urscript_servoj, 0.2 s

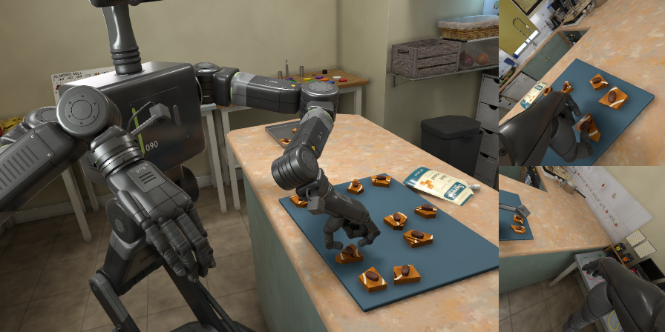R joints 66 64 -40 130 -113 98 -127, 402 -269 1132, 0 0 -100, 100 0 0, 96, tips 15 -12 123, 21 106 124, 4 106 125, -13 107 122, -28 104 102. L joints 81 18 -94 92 47 -99 114, 514 77 944, 0 1 -100, -76 -65 0, 18, tips 17 -24 107, 17 -70 107, 7 -44 74, -10 -40 66, -22 -39 60. Torso joints 353. Base. Camera 781 -538 1458, -58 69 -42, 79 60 -10
servoj([1.1502, 1.1134, -0.6964, 2.2656, -1.9736, 1.7122, -2.2135]) # right
rq_move(0) # right
set_thumb([0.015, -0.012, 0.123]) # right
set_index([0.021, 0.106, 0.124]) # right
set_middle([0.004, 0.106, 0.125]) # right
set_ring([-0.013, 0.107, 0.122]) # right
set_little([-0.028, 0.104, 0.102]) # right
servoj([1.4104, 0.3158, -1.6443, 1.6038, 0.8180, -1.7313, 1.9921]) # left
rq_move(207) # left
set_thumb([0.017, -0.024, 0.107]) # left
set_index([0.017, -0.070, 0.107]) # left
set_middle([0.007, -0.044, 0.074]) # left
set_ring([-0.010, -0.040, 0.066]) # left
set_little([-0.022, -0.039, 0.060]) # left
set_torso([0.353])
set_base([0.000, 0.000, 0.0000])

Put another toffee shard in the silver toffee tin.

servoj([1.1490, 1.1148, -0.6960, 2.2649, -1.9732, 1.7102, -2.2146]) # right
servoj([1.4069, 0.3147, -1.6454, 1.6032, 0.8129, -1.7266, 1.9954]) # left
rq_move(206) # left
set_thumb([0.017, -0.023, 0.106]) # left
set_index([0.018, -0.070, 0.108]) # left
set_middle([0.007, -0.044, 0.073]) # left
set_ring([-0.010, -0.040, 0.065]) # left
set_little([-0.021, -0.039, 0.059]) # left
set_base([0.000, 0.000, 0.0001])
